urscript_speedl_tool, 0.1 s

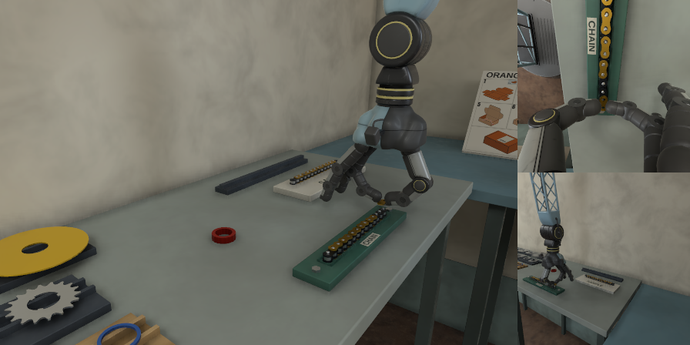R 227 256 641, -1 100 0, -78 -1 63, 6, tips 0 -16 158, 30 99 174, 0 13 160, -30 100 174. Camera 1159, 0 30 95, 100 0 0

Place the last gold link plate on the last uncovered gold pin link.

speedl(in_tool([0.031, -0.001, 0.005, 0.00, 0.00, -0.04]), a=5)
rq_move(255)
set_thumb([0.000, 0.000, 0.000])
set_index([0.000, 0.000, 0.000])
set_middle([0.000, 0.000, 0.000])
set_ring([0.000, 0.000, 0.000])
